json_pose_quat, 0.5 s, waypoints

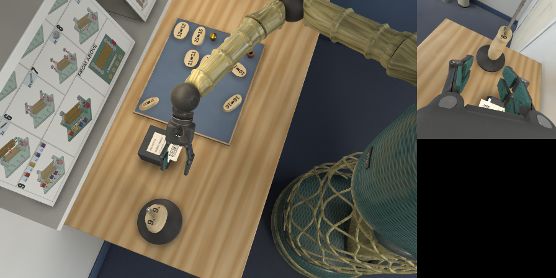R 721 135 202, -6 71 -71, 99 10 2, 63. Base. Camera 527 401 1369, 10 -31 -95, -95 -30 0
{"arm": {"position": [0.721, 0.135, 0.202], "rotation": [0.280, -0.616, -0.688, -0.262], "gripper": 0.063}, "base": [0.000, 0.000, 0.000]}

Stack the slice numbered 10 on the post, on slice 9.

{"arm": {"position": [0.689, -0.052, 0.155], "rotation": [0.322, -0.489, -0.784, -0.206]}}
